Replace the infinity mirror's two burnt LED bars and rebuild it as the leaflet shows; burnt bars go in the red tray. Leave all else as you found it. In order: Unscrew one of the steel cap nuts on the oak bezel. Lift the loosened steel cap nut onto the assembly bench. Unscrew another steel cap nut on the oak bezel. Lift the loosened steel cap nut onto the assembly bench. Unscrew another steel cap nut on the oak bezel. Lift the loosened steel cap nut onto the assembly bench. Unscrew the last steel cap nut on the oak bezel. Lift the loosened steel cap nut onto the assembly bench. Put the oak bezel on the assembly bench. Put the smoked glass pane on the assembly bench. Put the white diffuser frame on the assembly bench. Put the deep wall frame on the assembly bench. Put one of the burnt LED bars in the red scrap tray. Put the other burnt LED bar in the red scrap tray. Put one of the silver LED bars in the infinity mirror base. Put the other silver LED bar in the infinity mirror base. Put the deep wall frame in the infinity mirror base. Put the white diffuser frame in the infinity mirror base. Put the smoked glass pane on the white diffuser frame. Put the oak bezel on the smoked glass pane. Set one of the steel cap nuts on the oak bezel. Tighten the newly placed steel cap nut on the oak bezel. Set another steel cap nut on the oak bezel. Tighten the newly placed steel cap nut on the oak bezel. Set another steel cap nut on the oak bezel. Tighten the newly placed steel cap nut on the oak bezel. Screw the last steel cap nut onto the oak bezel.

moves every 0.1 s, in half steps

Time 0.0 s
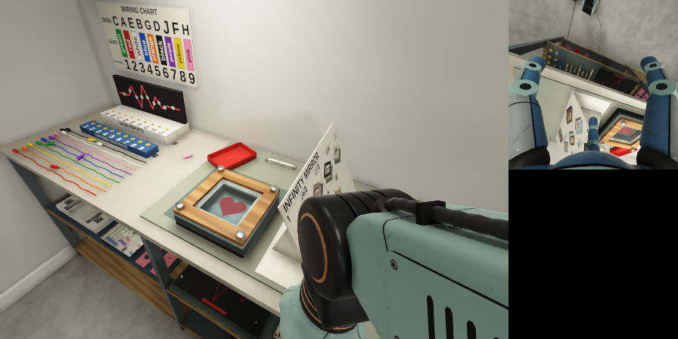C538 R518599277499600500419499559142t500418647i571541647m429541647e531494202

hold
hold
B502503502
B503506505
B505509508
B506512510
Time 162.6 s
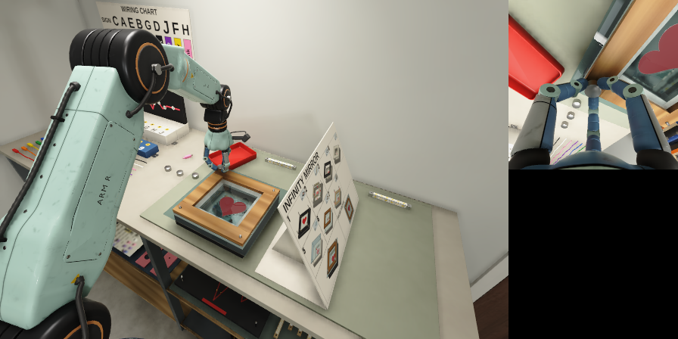C538 R473626419500600500455500411019t500482646i515507647m484510646e451525344

hold
Rt500513494i483494491m515489492
Rt500511495i486495493m512491494
R502500501500500500500
R500496500500502500500m513491493
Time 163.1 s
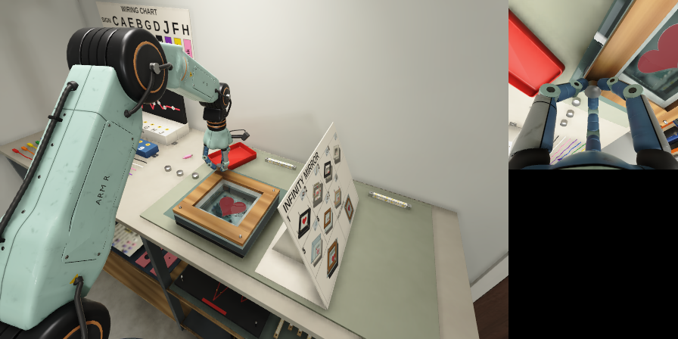C538 R472625419500600500455500411019t500483646i514508646m483510647e451525344

R498482501500512500500
R494466505500526500500
R481458515500558500500
R467462528501588498500
R453482538501600498500t500512494i485493492m516490491
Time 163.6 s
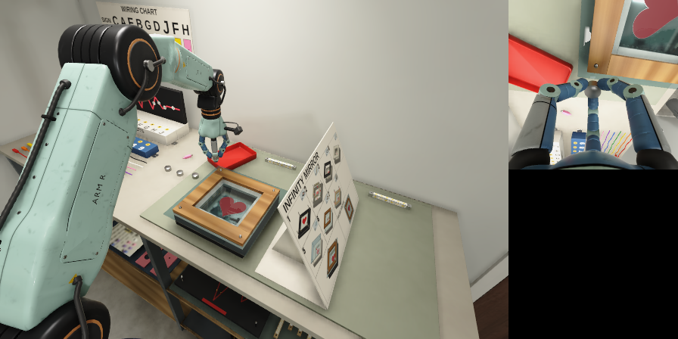C538 R467616423500600500417500444019t500483646i514508646m483510647e449524344

R445502544500602500500t500514493i483492490m518489489
R443516546502604501500t500515493i481491489m519488489
R445522544502604499500
R446526542501604498500m519488489
R445528544502606501500
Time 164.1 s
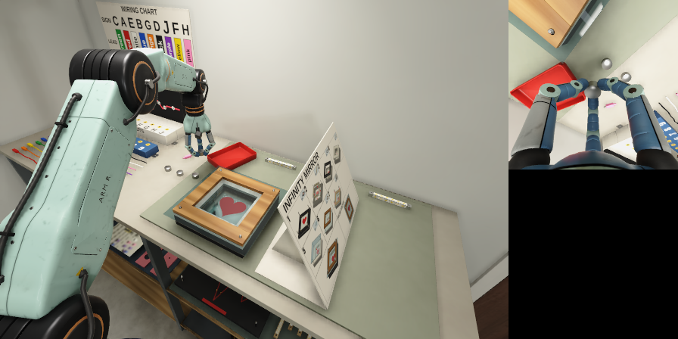C538 R451621435500600499407501538019t500483646i514508646m483509646e443534352

R447530545502604501500
R448532541502604499500
R451536540502604499500
R451540538502604501500
R459550534502604501500
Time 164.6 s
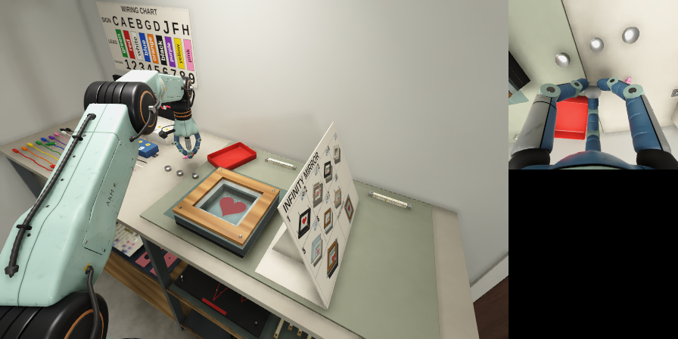C538 R438631446500600499479501598019t500483646i514508646m483509646e437549361

R467558526502602499500
R481558515502580499500
R489556507502556501500
R497544503502530501500
R499530502502510501500
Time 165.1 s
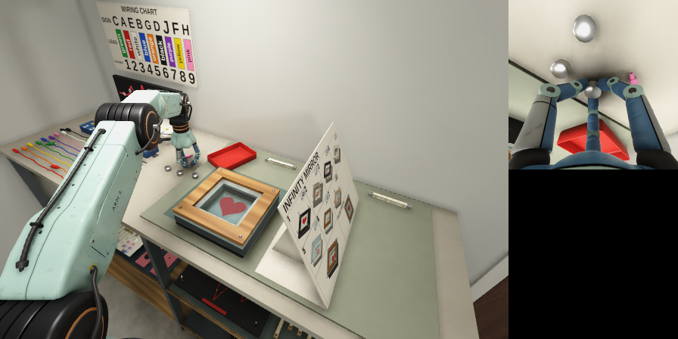C538 R434645449500600500534500594019t500483646i514508646m483509646e435562365

R500516500t500513494i485492492m516489491
Rt500510496i488494494m513491493
Rt500511495i487494493m514490492
hold
Rt500508497i490496496m511493495
Rt500503499i497498499m504498499
R500500500500498500500t500499500i501500500m499501500
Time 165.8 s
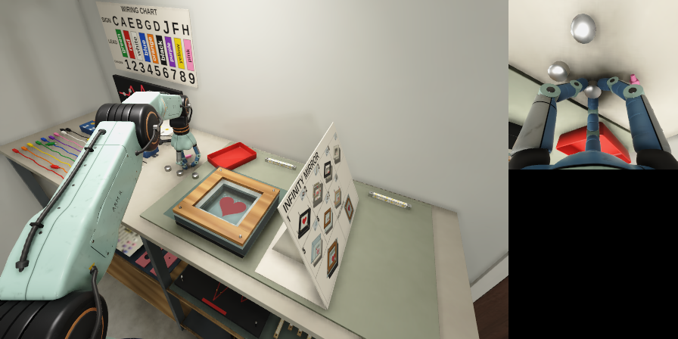C538 R434646449500600500534500594020t500482647i514508647m483510647e435562365

Rt500497500i503502500m497501500
Rt500495500i504503500m496502500
Rt500493500i507505500m495503500
Rt500493500i508505500m495504500
Ri507504500m495503500
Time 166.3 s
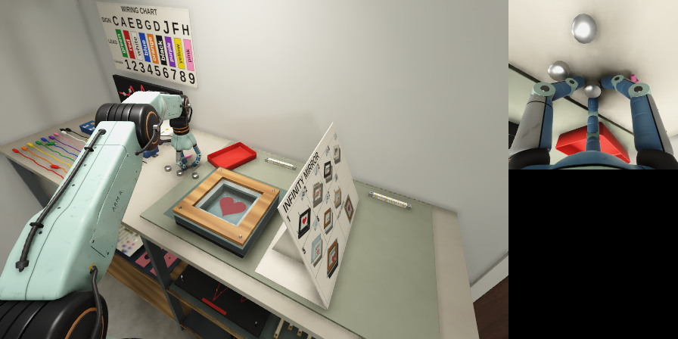C538 R434646449500600500533500594034t500474647i521512646m477513647e435562365

R500494500t500491500i511507500m492505500
R500476500t500486500i518511499m487507500
R501454496500492500500i512507500m491505500
R503436482500470500500t500494500i505502500
R507430462498450499500i499499501
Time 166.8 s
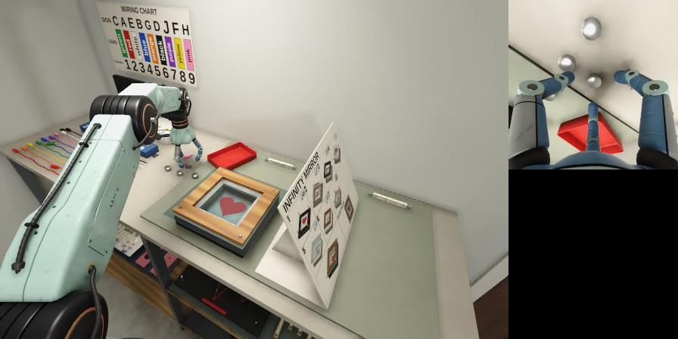C538 R434637447500600500524500597066t500460647i537522646m466520647e435555363

R512436439498436499500
R517448422498430501500
R520456412498428501500
R521464408498428499500
R520468406498428499500
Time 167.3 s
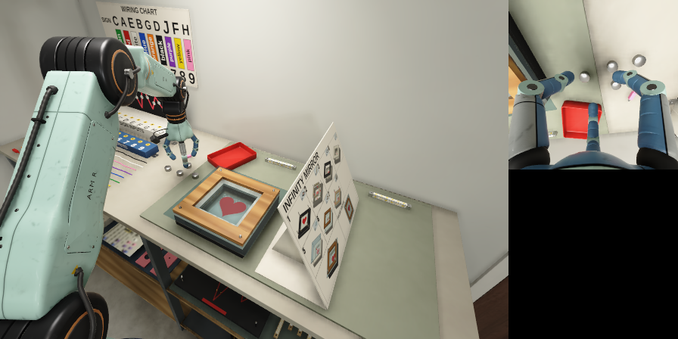C538 R439624426500600501460499592065t500460647i535520647m465520647e437527347

R518472403498428501500
R520474404496426501500
R522474404496426499500
R520476404498428499500
R521480402498428499500
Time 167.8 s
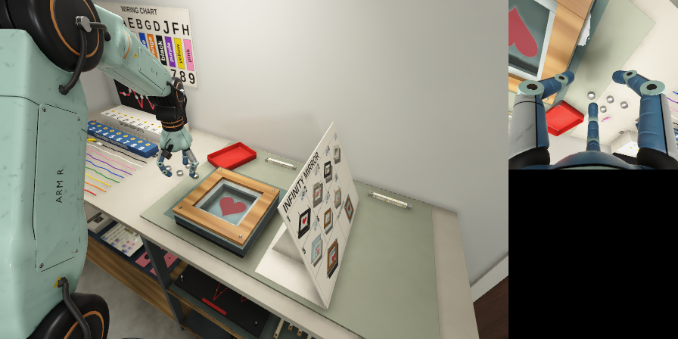C538 R444617400500600501411500545065t500460647i535520647m465520647e438508327

R521484402498428501500
R520494404496428501500
R520510412496432499500
R515526429498440499500
R508536459498456499500
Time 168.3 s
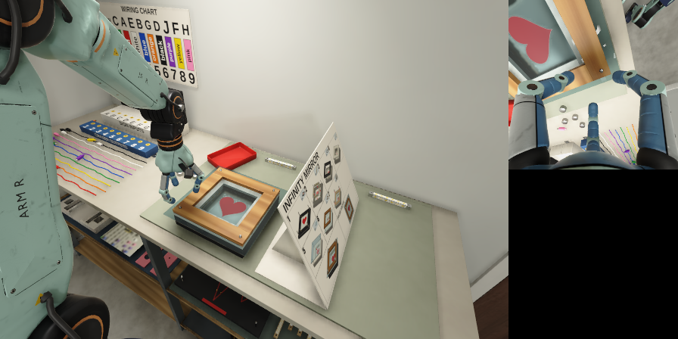C538 R449618376500600500401500483065t500460647i535520647m465520647e438500311

R503534484498476499500
R501520498498490499500
hold
R500500500
hold
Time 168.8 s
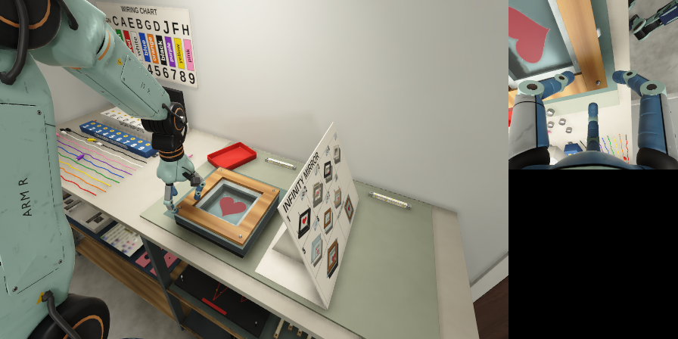C538 R450622374500600500404500472065t500460647i535520647m465520647e438500312

R500506500
R499520502
R499532502
R500536500
R500530500
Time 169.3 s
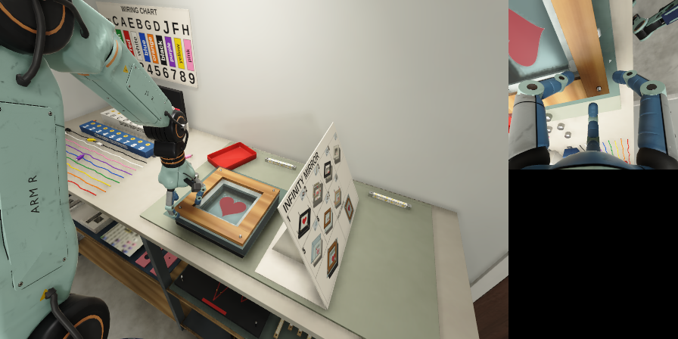C538 R450628374500600500404500472065t500460647i535520647m465520647e439502316

R501518498
hold
R501502498
R500502500500500500500
Ri500500499
Rm499501500
Rt500506500i495497500m504498500
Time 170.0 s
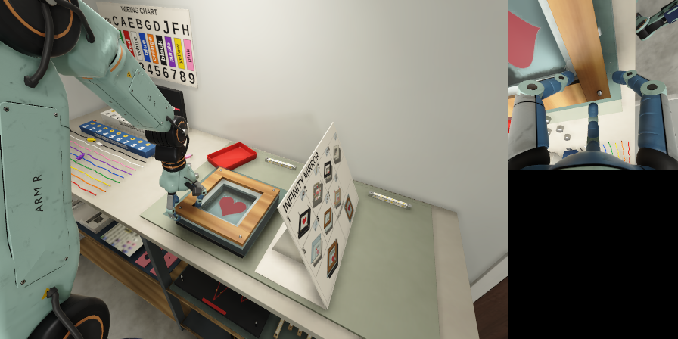C538 R450630374500600500404500472064t500460647i535520646m465520646e439503318

Ri496498500
Rt500506499i496498500
Rt500503500i496498500m504498500
Rt500501500i496498500m504498500
Ri496498500m504498500
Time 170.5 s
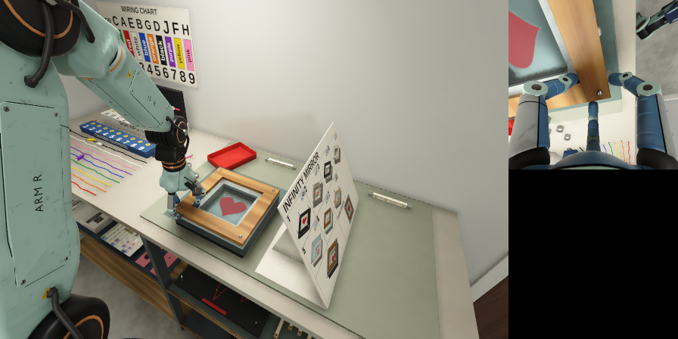C538 R450630374500600500404500472053t500465647i529517646m469518646e439503318

Ri496498500m504498500
Ri501500500m504498500
Ri501500500m504498500
hold
Rt500505499i495497499m503498499
Rt500519493i477487490m521488490
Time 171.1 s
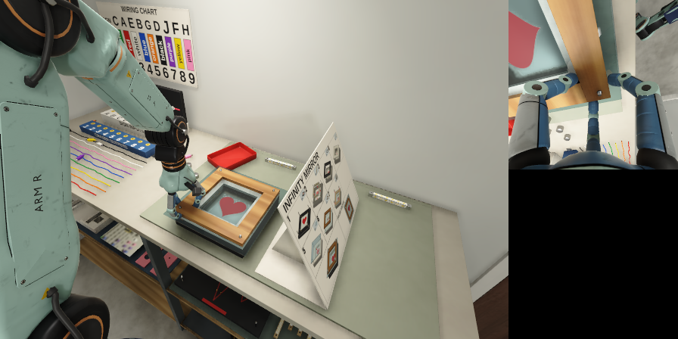C538 R450630374500600500404500472047t500467647i527516646m474515646e439503318

Rt500532485i463479476m535479477
Rt500536481i459476469m541476469
Ri461476471
Rt500534482
Rm540476470
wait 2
R498496499501500496500
R498490499502500492500
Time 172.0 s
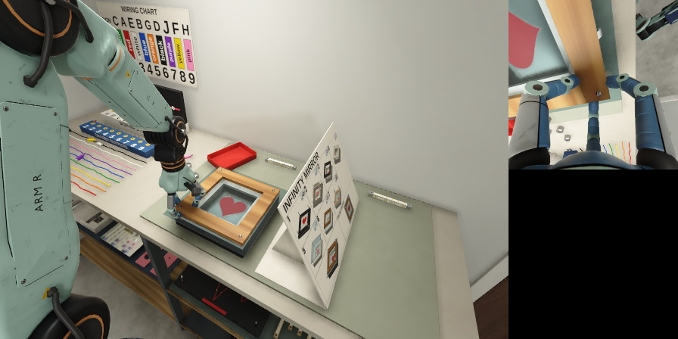C538 R450630374502600500404502472042t500469645i524515645m476515645e439503317

R500480500502500492500
R502470501
R500466500
R500468500
R500480500
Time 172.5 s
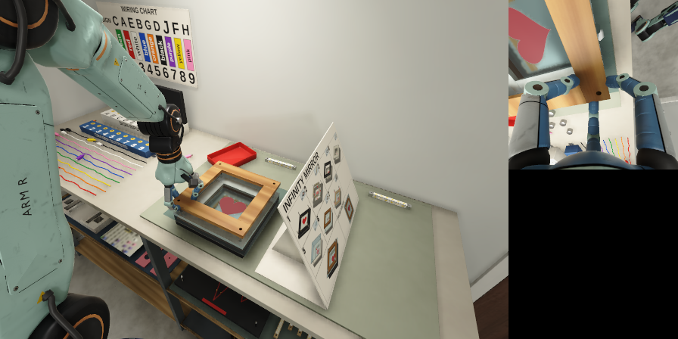C538 R450623374503600501404504472042t500469645i524515645m476515645e438500312

hold
hold
R500498500
R498496499501500496500
R491482503
R477472508
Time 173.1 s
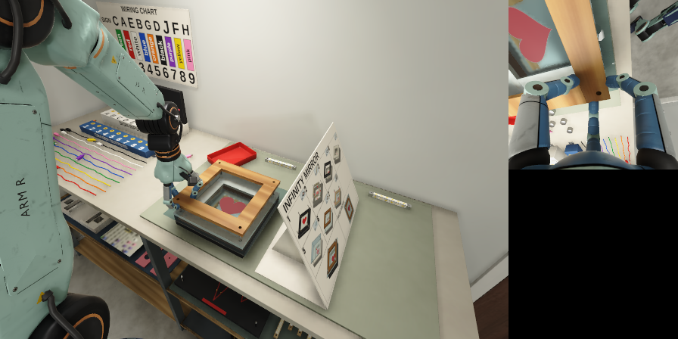C538 R449621374504600501404504472042t500469646i524515645m476515645e437500311

R447476516501500496500
R420488524
R404498530499500496500
R400504529
R400506529
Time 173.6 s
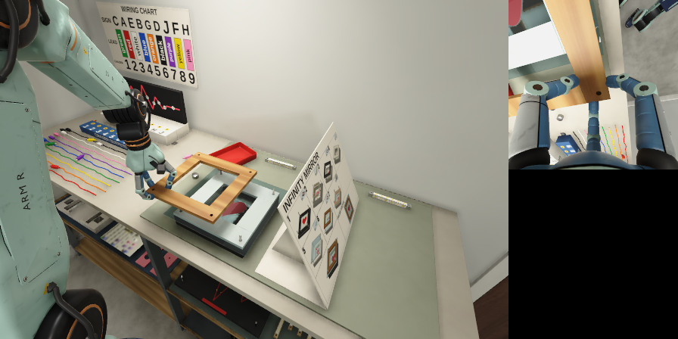C538 R428618380506600500404506472042t500469645i524515645m476515645e432501314

R402506529501500498500
R402508529501500496500
R398510528
R400514529501500498500i461477472m538475471
R400520527501500498500
